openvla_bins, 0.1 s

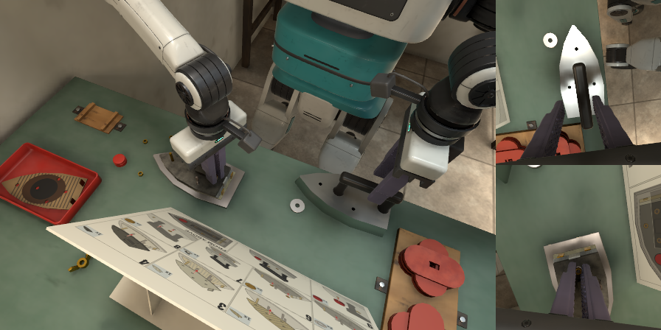R -69 20 620, -4 51 86, -73 57 -37, 9. L 238 35 528, -4 51 86, 40 -78 49, 46. Base. Camera 580, 4 -52 -86

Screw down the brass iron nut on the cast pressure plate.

128 128 128 128 117 110 49 128 128 128 128 128 128 91 128 128 128
